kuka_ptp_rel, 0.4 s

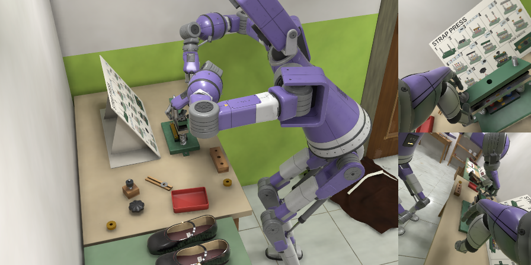R joints 102 72 -66 113 116 -74 -53, 420 -220 142, 0 0 -100, 0 100 0, 49, tips 15 15 124, 24 79 126, 7 79 126, -10 40 66. L joints 121 26 -91 125 53 -105 110, 465 28 137, 4 1 -100, -96 -26 -4, 23, tips 17 -21 107, 17 -73 108, 6 -44 73, -10 -40 65. Torso joints 367. Base. Camera 335 1490 1155, 4 -80 -59, -100 -2 -3

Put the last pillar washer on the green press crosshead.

R: PTP_REL {A1 0.13, A2 0.02, A3 0.07, A4 0.07, A5 0.04, A6 -0.08, A7 0.11}
L: PTP_REL {A1 4.95, A2 0.75, A3 -2.29, A4 0.42, A5 3.83, A6 2.26, A7 1.39}
L: GRIP(22.3)
L: SET_middle({middle_x 0.0, middle_y 0.3, middle_z 1.1})
SET_torso({t1 -0.8})
